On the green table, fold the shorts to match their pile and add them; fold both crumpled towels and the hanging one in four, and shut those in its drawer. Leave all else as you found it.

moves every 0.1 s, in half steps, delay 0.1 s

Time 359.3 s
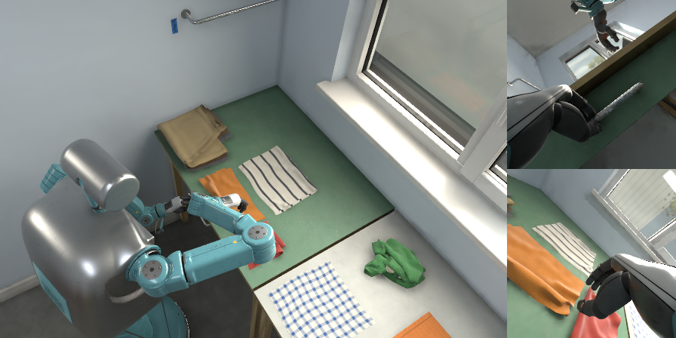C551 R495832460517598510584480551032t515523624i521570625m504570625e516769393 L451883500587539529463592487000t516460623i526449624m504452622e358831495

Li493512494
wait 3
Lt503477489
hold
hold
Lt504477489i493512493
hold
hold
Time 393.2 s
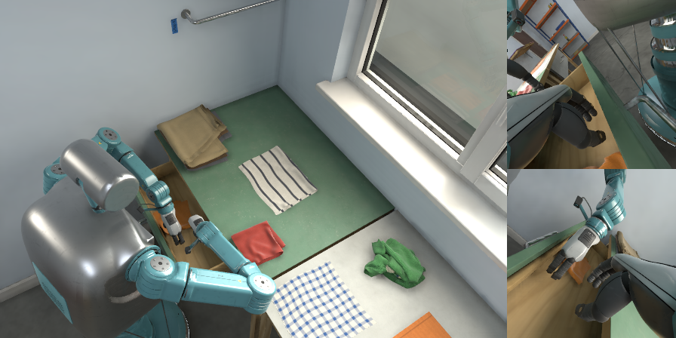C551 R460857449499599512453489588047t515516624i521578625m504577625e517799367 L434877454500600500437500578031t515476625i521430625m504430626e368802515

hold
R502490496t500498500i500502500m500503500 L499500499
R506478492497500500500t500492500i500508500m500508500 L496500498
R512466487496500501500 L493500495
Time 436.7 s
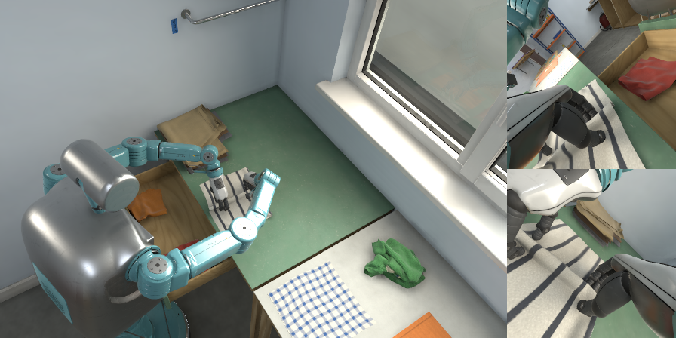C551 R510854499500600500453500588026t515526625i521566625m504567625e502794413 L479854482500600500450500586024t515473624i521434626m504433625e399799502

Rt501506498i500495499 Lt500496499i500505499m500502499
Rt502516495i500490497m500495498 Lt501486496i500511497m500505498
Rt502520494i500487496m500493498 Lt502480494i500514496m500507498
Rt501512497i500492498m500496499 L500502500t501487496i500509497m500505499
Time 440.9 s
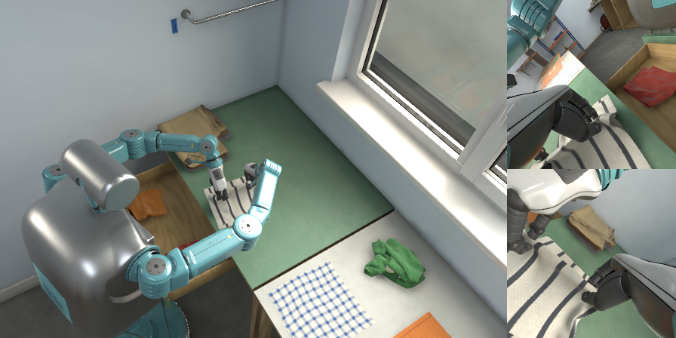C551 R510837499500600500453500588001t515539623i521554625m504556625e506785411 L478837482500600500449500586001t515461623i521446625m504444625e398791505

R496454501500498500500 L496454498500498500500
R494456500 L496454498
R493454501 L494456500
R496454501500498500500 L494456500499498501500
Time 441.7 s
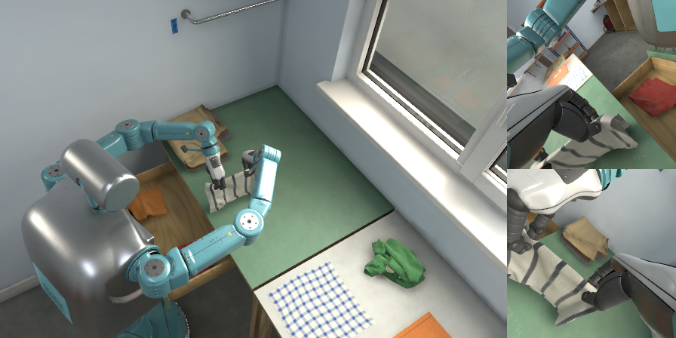C551 R508819499500600500451500587001t515539623i521554625m504556625e507777411 L476819481500600500447500585001t515461623i521446625m504444625e397782508

L497488500
R500496500
hold
hold
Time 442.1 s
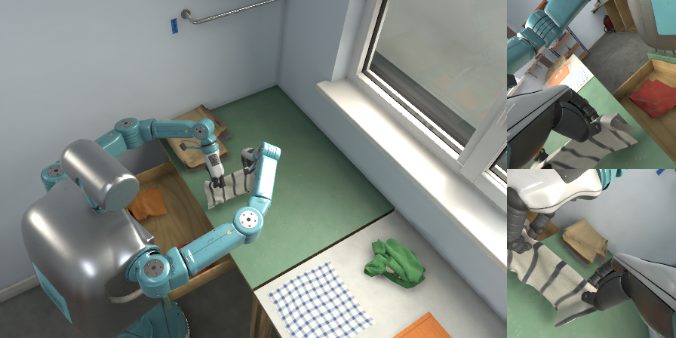C551 R508818499500600500450500587001t515539623i521554625m504556625e507775411 L476818481500600500447500585001t515461623i521446625m504444625e397781508

hold
hold
hold
hold
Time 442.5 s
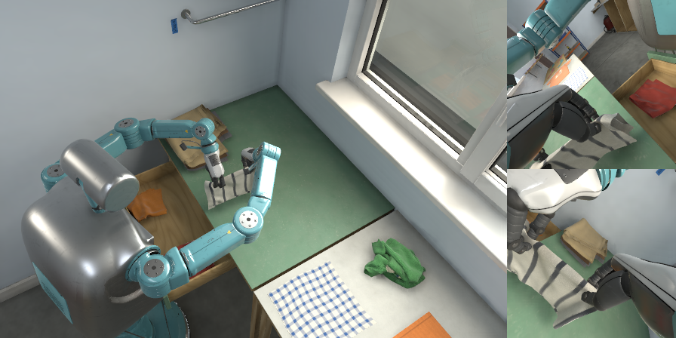C551 R508818499500600500450500587001t515539623i521554625m504556625e507775411 L476818481500600500447500585001t515461623i521446625m504444625e397781508

hold
hold
hold
hold
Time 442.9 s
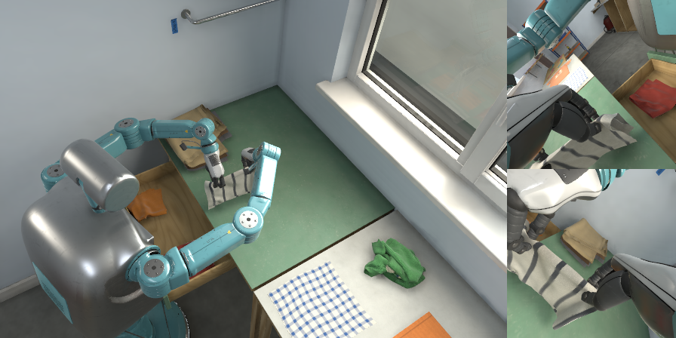C551 R508818499500600500450500587001t515539623i521554625m504556625e507775411 L476818481500600500447500585001t515461623i521446625m504444625e397781508

hold
hold
hold
hold
hold
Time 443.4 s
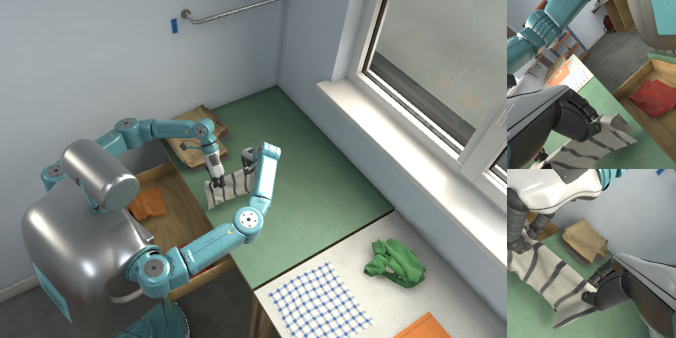C551 R508818499500600500450500587001t515539623i521554625m504556625e507775411 L476818481500600500447500585001t515461623i521446625m504444625e397781508

hold
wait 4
R490500495 L492500494500498500500
R482500489 L481498488
R470498481 L471498480
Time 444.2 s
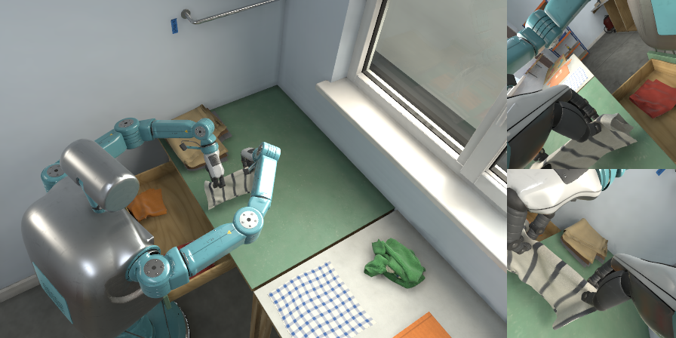C551 R506818499500600500450500587001t515539623i521554625m504556625e508776409 L475818481500600500447500585001t515461623i521446625m504444625e395782509

R463498477500498500500 L463498474
R456498472 L458498471
R454498469501498499500 L455498468500498500500
R454500466e519492461 L454500466
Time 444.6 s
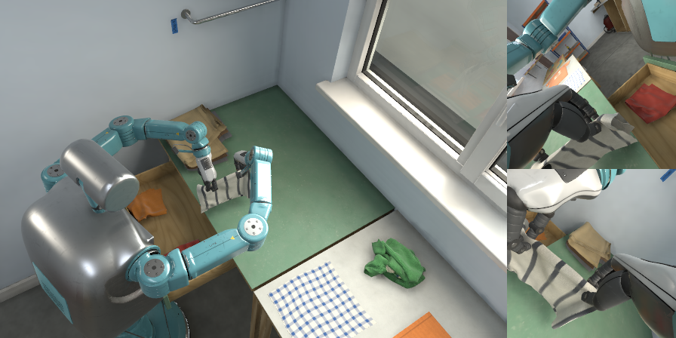C551 R498817494501600500450500586001t515539623i521554625m504556625e513776402 L467817475500600500446500584001t515461623i521446625m504444625e388782513

R454500466 L454500466
R454498469500498500500 L455500468499500501500
R454500469501498499500 L455500468
R454500466 L454500466
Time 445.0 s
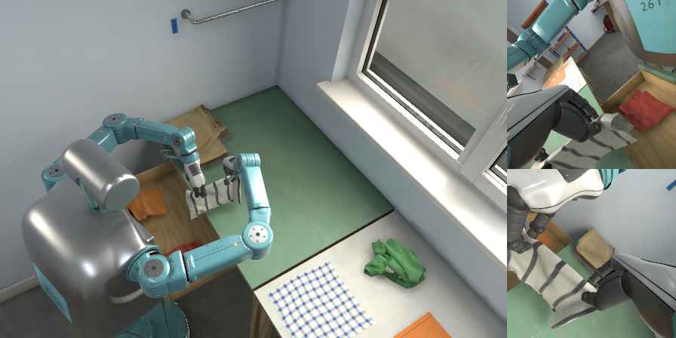C551 R489817487502600501449500586001t515539623i521554625m504556625e516775396 L458817468500600500445500584001t515461623i521446625m504444625e382783516

R454500466 L453500465
R453500465499500499500 L453500462497500500500
R450502462499500496500 L451502460
R447504459498500494500e504484486 L447504459
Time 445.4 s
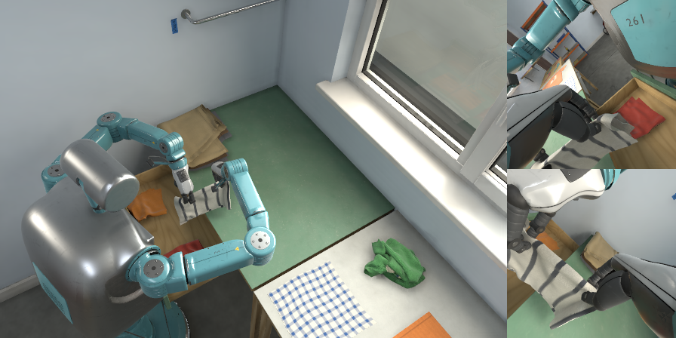C551 R479817479504600502449500586001t515539623i521554625m504556625e517774391 L448817460500600499445501584001t515461623i521446625m504444625e376783518

R446506457496500496500e502482490 L446506457497500500500
R447506459496500496500 L447506459
R451508460495500494500 L451508460496500498500
R458508465495500494500 L460508464e484494506
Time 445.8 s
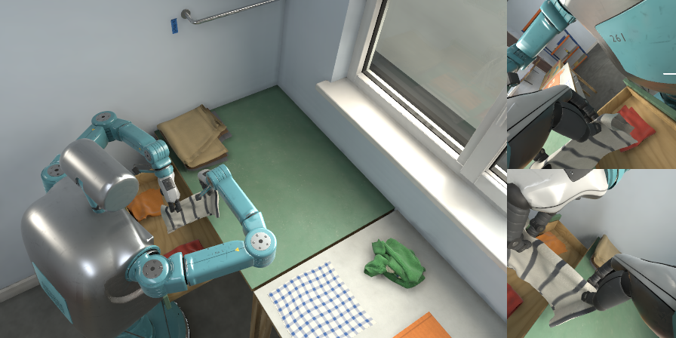C551 R468818470508600500449504586001t515539623i521554625m504556625e517771390 L437819451501600498445502584001t515461623i521446625m504444625e371784519

R462510469496500496500 L464508465496502498500e485430510
R470510476496500496500 L471510470e490370506
R477512480495500497500 L477512480497500500500e493348493
R484522485495500497500 L482522489496500498500e501370480
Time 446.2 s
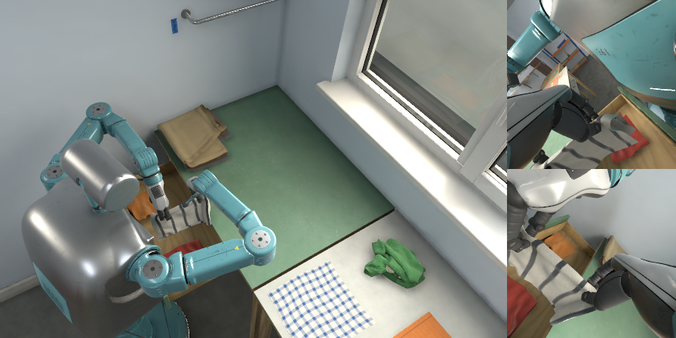C551 R461820464512599497450509586001t515539623i521554625m504556625e517770392 L430821444502600496446504584001t515461623i521446625m504444625e370763519

R487536488496500498500 L486536491496500498500e519384467
R491550492496500498500m500496498 L489550491496500498500e552374438
R491558492 L491558490496500498500e588362398
R493566493499500499500 L490564495496500498500e607400386
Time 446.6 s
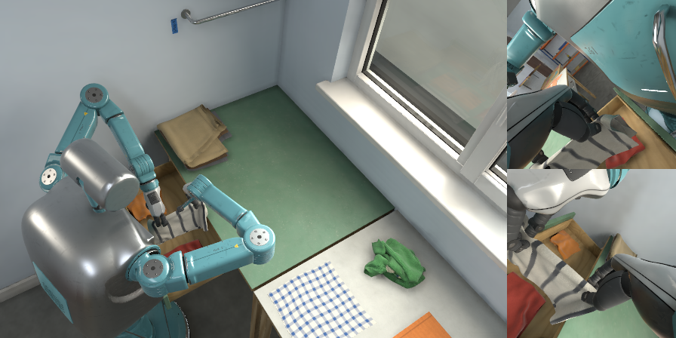C551 R458829461513599493450513586001t515539623i521554625m504556625e516775394 L427829441504600493446508584001t515461623i521446625m504444625e380736506

R496566496497500497500 L496566501497498497500e589472429
R497566500496500498500 L497566503497498497500e553540493
R497562503496500498500 L499564501e523572535
R499562501495500497500 L499562501e512582540
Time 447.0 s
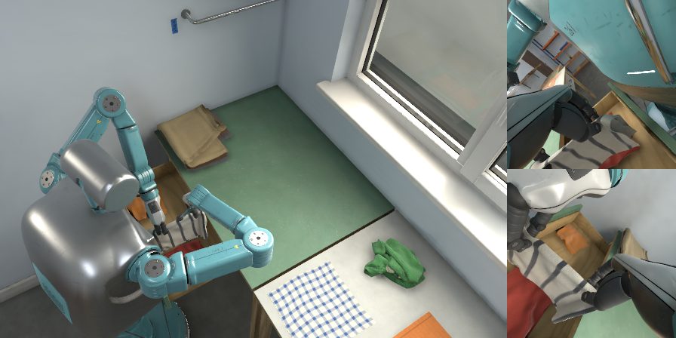C551 R457843460514599491450515585001t515539623i521554625m504556625e515782396 L426843441505599491445510583001t515461623i521446625m504444625e393740501

R499560501495500497500 L499560501499500499500e505582539
R498554504496502496500 L497552503497500497500e495576534
R494542511 L495542510497502497500e481562536
R484530525 L484530525496502498500e451558544
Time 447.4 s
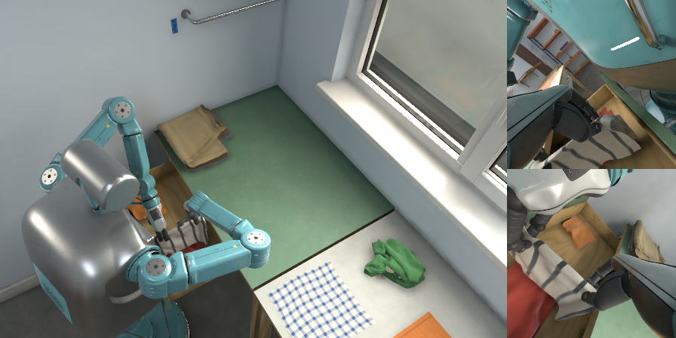C551 R457855461517598487451520585001t515539624i521554625m504556625e513788399 L426855442506599490445512583001t515461623i521446625m504444625e392755509

R475524541 L475524541495500497500
R472516546501500499500 L470516548493500495500
R473510542 L472512544493500495500
R480504534501500499500 L480506534495500497500
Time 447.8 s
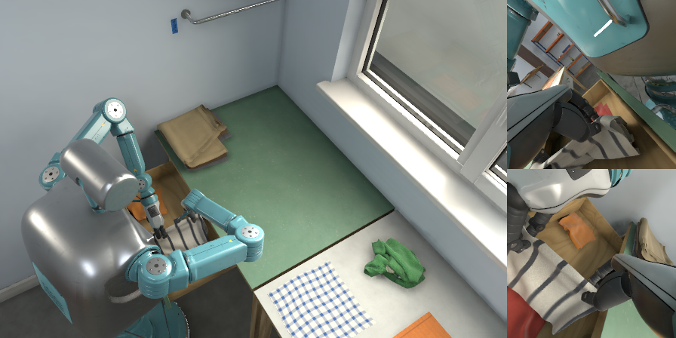C551 R451859469518598488452520585001t515539624i521554625m504556625e507791407 L421859450509599485446517583001t515461623i521446625m504444625e373767519

R484502525 L486502526497500497500
R491502514 L491502516
hold
L500500500
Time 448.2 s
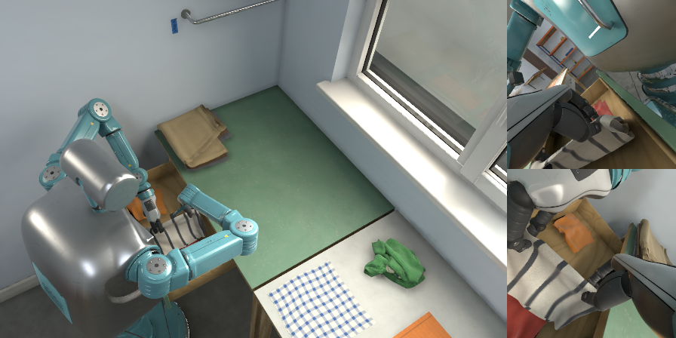C551 R449860473518598488452520585001t515539624i521554625m504556625e504792411 L418860454511598484447520582001t515461623i521446625m504444625e364770521

hold
hold
hold
R497498508 L495498507499500499500
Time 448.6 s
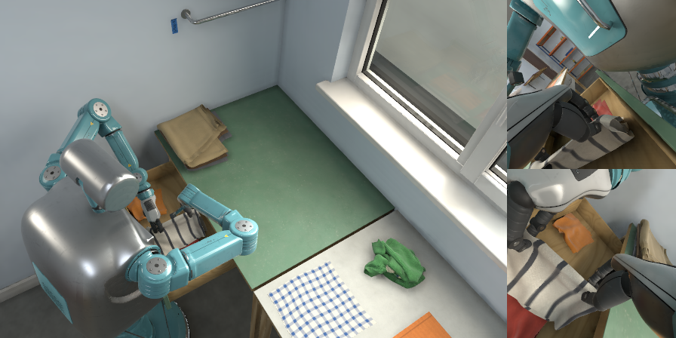C551 R449860473518598488452519585001t515539624i521554625m504556625e505792411 L418860454511598484446520582001t515461623i521446625m504444625e364770521

R491498516 L491498516
R484498525 L484500525497500500500
R483500529 L483500529496500498500
R481502533 L481500533e428530500
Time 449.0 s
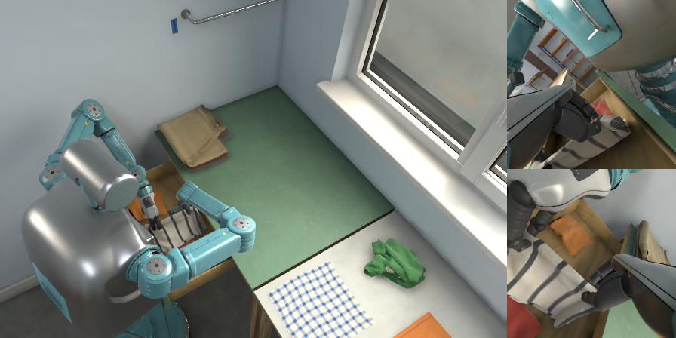C551 R446860478518598488452520585001t515539624i521554625m504556625e501792415 L415860459512598482447522582001t515461623i521446625m504444625e354774522

R480504534 L478504536497500497500e432528496
R480510534 L478512536e442528492
R480518531 L480520531496500498500e452530491
R481526530 L481528530
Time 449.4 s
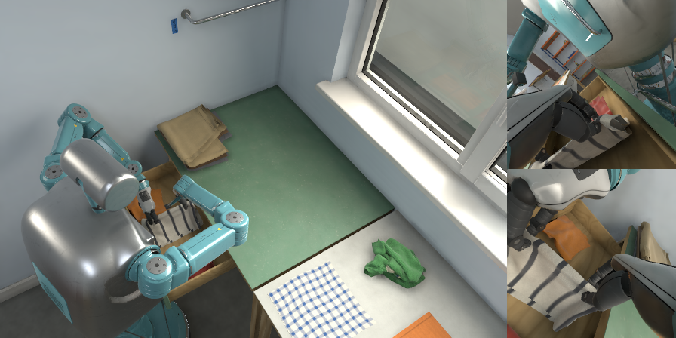C551 R441862485518598488452520585001t515539624i521554625m504556625e495794420 L411862466513597480447524581001t515461623i521446625m504444625e341780520

R483530529501500499500 L483530529
R486530526 L484530527499500499500
R486532523e471512518 L484532525
R486534523 L486536523499500499500
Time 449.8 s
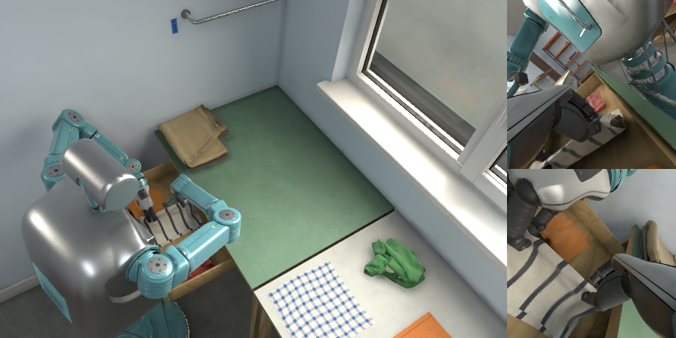C551 R438869490519598488452520585001t515539624i521554625m504556625e489798424 L407869471514597478447526581001t515461623i521446625m504444625e336785518

R487536522501500499500 L487536522
R489538518e471532507 L488538519499498499500
R491538516e472542501 L489538515497498500500
R491538514500500497500e469544498 L491536514497500500500
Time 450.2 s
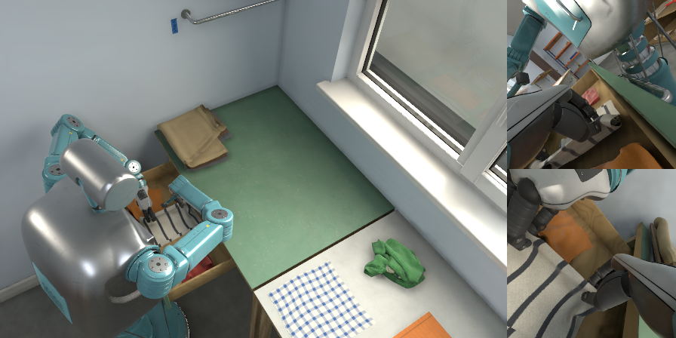C551 R435876494519597488452520585001t515539624i521554625m504556625e482804426 L404877475515596477447528580001t515461623i521446625m504444625e335791517

R494534511e469540498 L494534511499502499500
R495528510500500497500e473530497 L497528508499500499500
R497522505t501511496e480522499 L497522505
Re490512501
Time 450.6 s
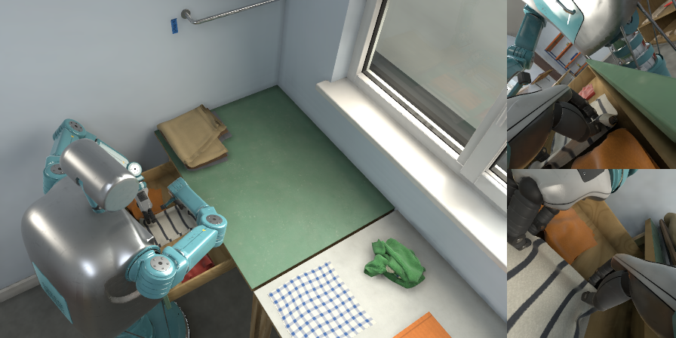C551 R434882496521597488452521585001t515539623i521554625m504556625e477810426 L403883477516596475447529580001t515461623i521446625m504444625e335795516

R500504500
R500500500500500500500
hold
L500502500499500499500
hold
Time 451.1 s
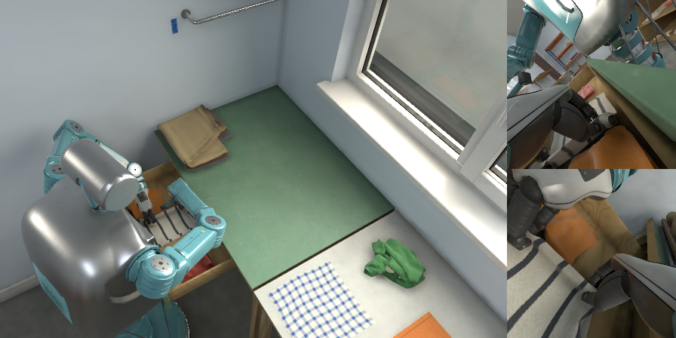C551 R434883496521597488452521585001t515539623i521554625m504556625e476811425 L403883477516596476447529580001t515461623i521446625m504444625e335795516

hold
hold
Rt501508497i500494498m501498499 Lt501492497i499505498m501502499
Rt500499499i500502500m501504500e497506497 L500498500t501501500i499497500m501496500
Rt500489501i500511501m500511501 Lt501511501i500488501m500490501
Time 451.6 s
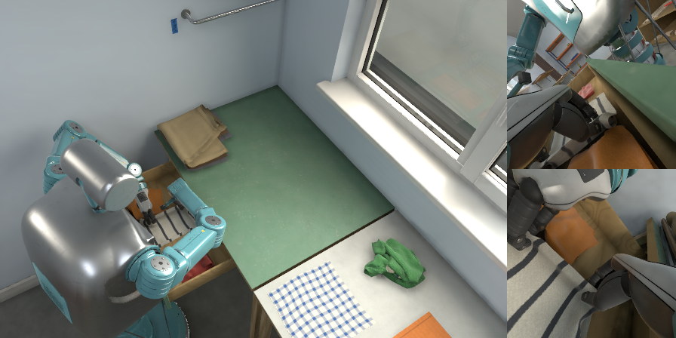C551 R434883496521597488452521585001t515539623i521554625m504556625e476811425 L403883477516595475448530580001t515461623i521446625m504444625e335795516

Rt500486501i500514500m500512500 Lt501514501i500486500m500488500
R500500500i500512500m500509500 Lt500513501i500488500m500491500
Li500494500
hold
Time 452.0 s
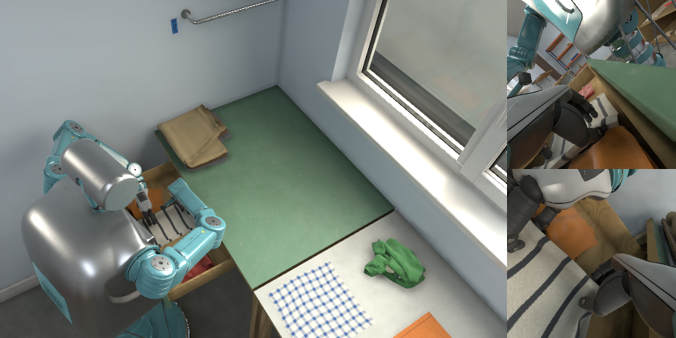C551 R434883496521597488452521585027t515526624i521568625m504568625e476812425 L403883477516595475448530580027t515474624i521432625m504432625e335795516

Lt500501500
L499500501
R499498501e495510497
Re495512497 L499498501
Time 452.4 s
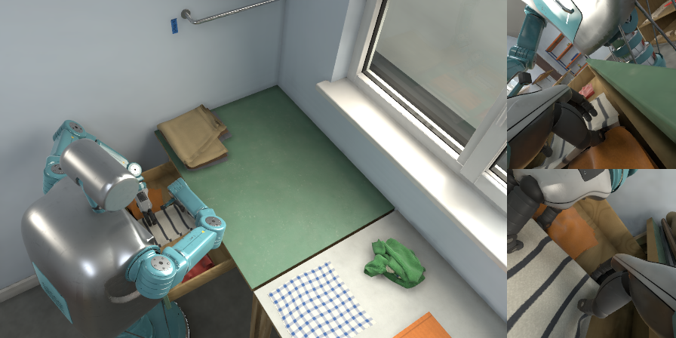C551 R434883497521597488452521585029t515525624i521569625m504569625e476812425 L403883477516595475448530580029t515475624i521431625m504431625e335795516

hold
hold
R500498503
R498496504 L498496504
R495494507 L495494510
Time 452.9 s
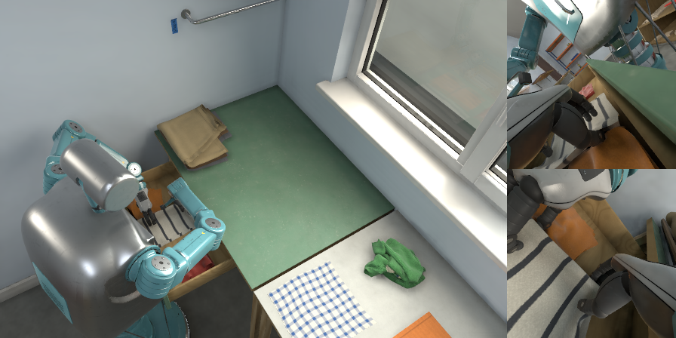C551 R434882497521597488452521585029t515525624i521569625m504569625e475813425 L403883478516595475448530580029t515476624i521431625m504431625e335795516

R494486511 L492488512
R491478514 L492478512
R491470511 L494470511
R493468504 L497466508
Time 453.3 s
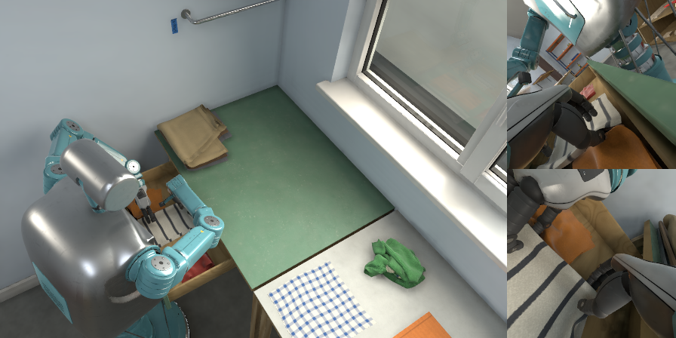C551 R432879499521597488452521585029t515525624i521569625m504569625e474811427 L402879480516595475448530580029t515476624i521431625m504431625e332792516

R494466500 L498466504
R496466498 L497466503
R495466497 L499466501
R495466494 L499466501
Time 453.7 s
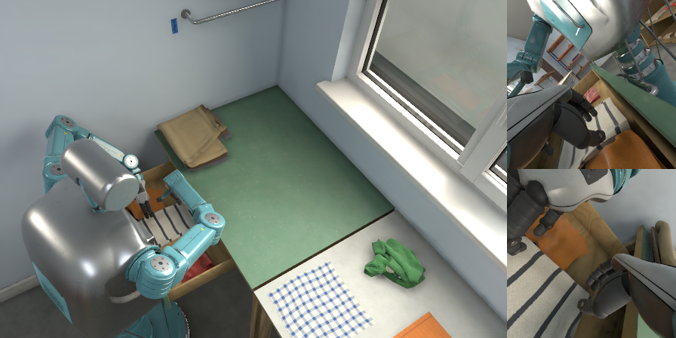C551 R431872499521597488452521585029t515525624i521569625m504569625e476808427 L401872481516595475448530580029t515476624i521431625m504431625e328787516

R496468496 L499470501
R497476497 L500476500
R497486497 L500486500
hold
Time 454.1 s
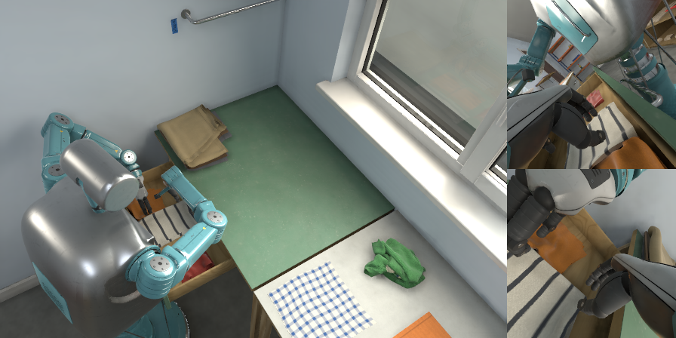C551 R430866498521597488452521585029t515525624i521569625m504569625e477806428 L401866481516595475448530580029t515476624i521431625m504431625e326785515

hold
hold
R501484499 L495488497
R502466496 L489476494
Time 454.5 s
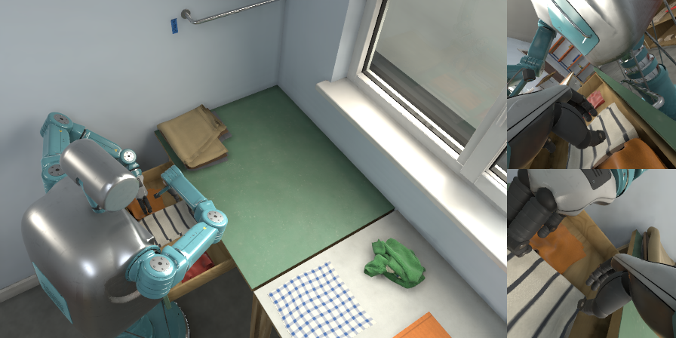C551 R430864498521597488452521585029t515525624i521569625m504569625e478806428 L400865481516595475448530580029t515476624i521431625m504431625e326784515

R502450490 L481466490499500499500
R505440485 L472462490496500498500
R511436482e528466499 L465466488496500498500
R516442475 L461474486497500497500
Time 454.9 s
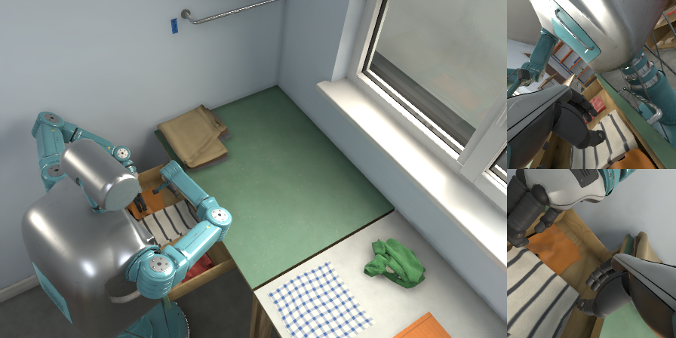C551 R432853495521597488452521585029t515525624i521569625m504569625e483801427 L395857479517595474448532579029t515476624i521431625m504431625e318781512

R527448470 L456484483497500497500
R540452464 L449492481496500496500
R552458459 L446498481498498494500
R558464457 L447500483499498493500
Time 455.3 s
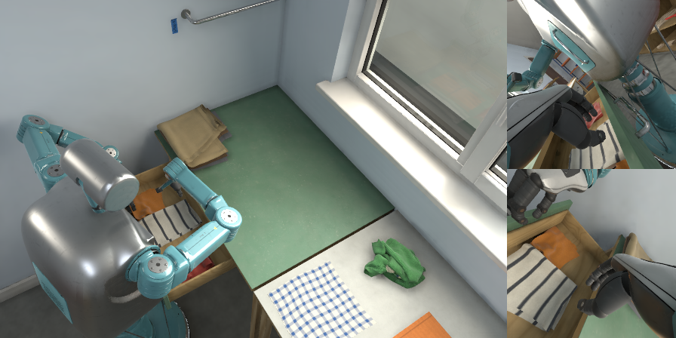C551 R440842488521597488452520585029t515525624i521569625m504569625e493796422 L385855475521594472448535578029t515476624i521431625m504431625e306780504

R561472457 L451500487501498492500
R561476460 L457504490501498492500
R561478460 L459512490502498490500
R562482461 L461518492504498489500
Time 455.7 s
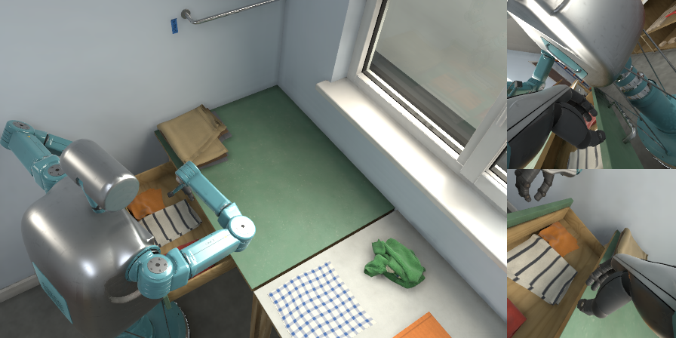C551 R453837479521597488452520585029t515525624i521569625m504569625e503794412 L376856472528592473450538578029t515476624i521431625m504431625e298778496

R565486461e541484447 L465526494504498486500
R565486461 L472530498505498485500
R565488461 L480536504505498485500
R563490460 L487538509507498483500
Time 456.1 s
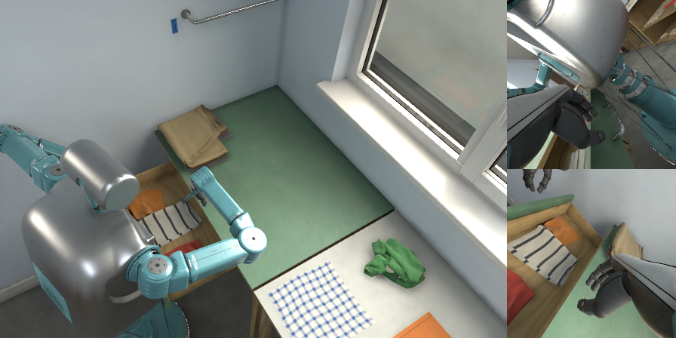C551 R466833471521597488452521585029t515525624i521569625m504569625e512791400 L370862472538589477453540578029t515476624i521431625m504431625e295778493

R559494461 L494542511508498482500
R553496464 L501544513509498484500
R543498470 L503542513508496485500
R532498479 L505532512506498489500
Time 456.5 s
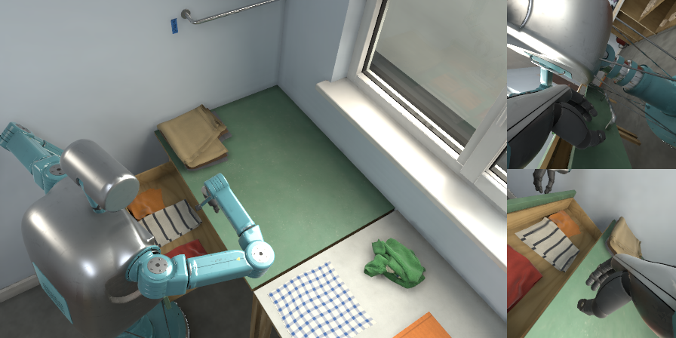C551 R478832464521597488452521585029t515525624i521569625m504569625e516791388 L370871475550585483456542580029t515476624i521431625m504431625e299780498

R516498488 L502518506
L501506501501500499500
R500500500499500499500
hold
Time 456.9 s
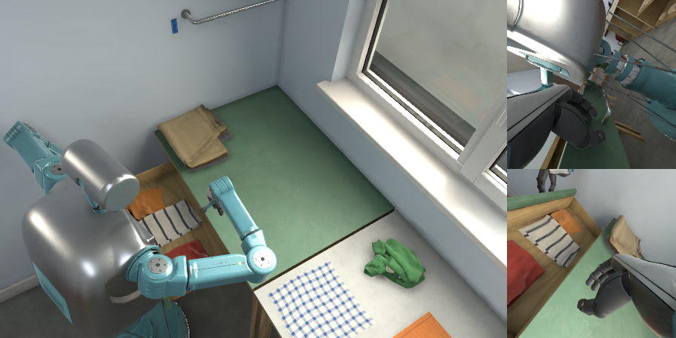C551 R480832462521597488452521585029t515525624i521569625m504569625e517790386 L370873475552584484457541580029t515476624i521431625m504431625e301781499

hold
L505500503501498499500
L511502506502498496500
L515502508502500496500
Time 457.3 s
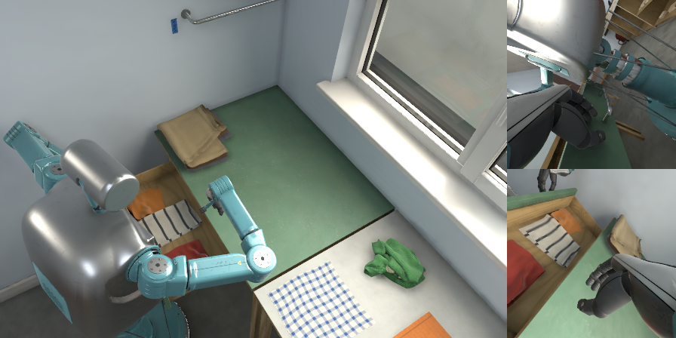C551 R480832462521597488452521585029t515525624i521569625m504569625e517790386 L372873476553584485457541580029t515476624i521431625m504431625e302782500

L519504512503498495500
L525504516505498493500
L531506520505496493500m499500501e514514509
L537508523506496492500e514516509
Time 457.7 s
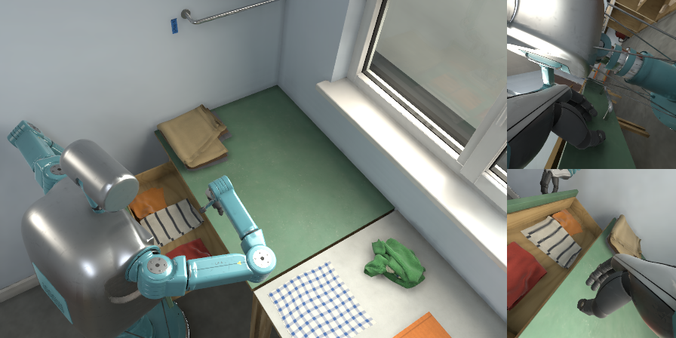C551 R480832462521597488452521585029t515525624i521569625m504569625e517790387 L376874479557582488458541581030t515476624i521431625m505431625e304783502

L539508526508496491500e518520511
L544508528506496489500
L545508530506496489500
L548508530508496488500
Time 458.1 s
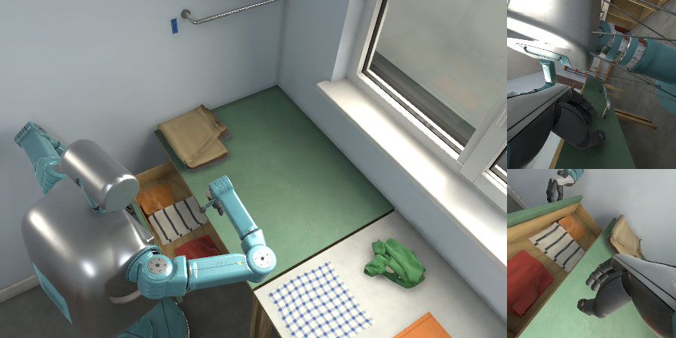C551 R480832462521597488452521585029t515525624i521569625m504569625e517790387 L385875484563577493459541581030t515476624i521431625m504431625e309788505

L548510530511496488500
L548510530511496488500
L548510530511496488500
L548510530511496488500m499501500
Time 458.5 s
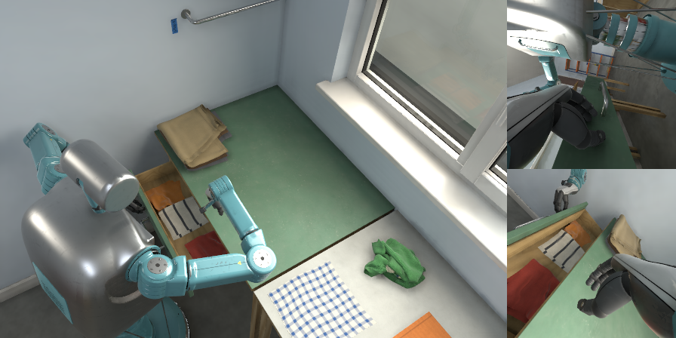C551 R480832462521597488452521585029t515525624i521569625m504569625e517790387 L394877491570572500461539583030t515476624i521431625m504431625e314792507

L548510530509496486500
L548510530509494486500
L549510528511494488500
L549508528511496488500
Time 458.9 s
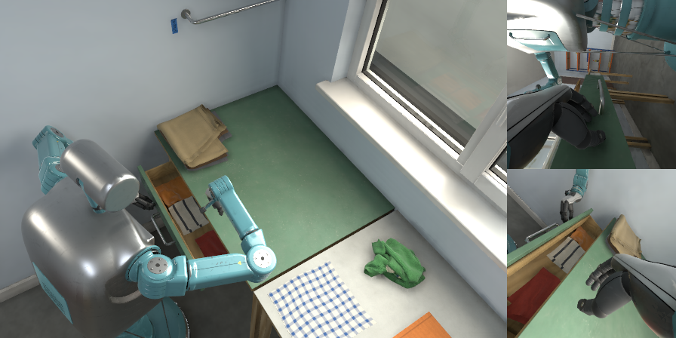C551 R480832462521597488452521585029t515525624i521569625m504569625e517790387 L405879497576564507462536585029t515476624i521431625m503431625e320797509

L548508530509496489500m500501501
L548510530509496489500
L548510530509496489500m501500501
L546508528509496489500
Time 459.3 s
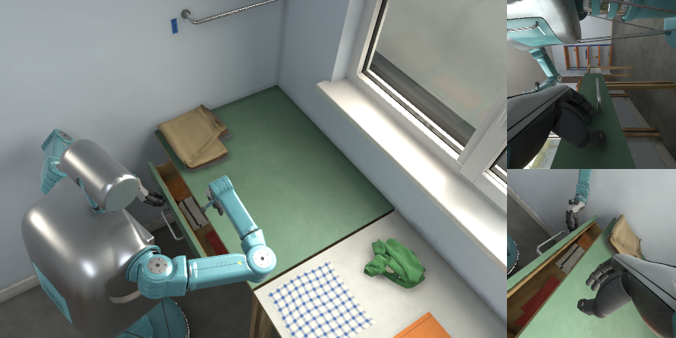C551 R480832462521597488452522585029t515525624i521569625m504569625e517790387 L415880504581557513463534587029t515476624i521431625m504432626e326803510

L545508527509496492500
L544508525509498492500e537518505
L542508524509498492500e537516505
L538506522506498492500
